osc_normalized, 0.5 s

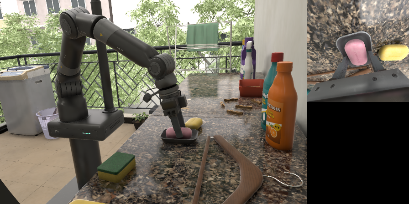R 340 650 38, 0 24 -97, -100 -5 -1, 62. Camera 1060 808 352, -91 -31 -28, -30 95 -7

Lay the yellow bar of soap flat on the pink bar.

[0.001, -0.003, 0.061, 0.001, -0.001, -0.008, -0.07]
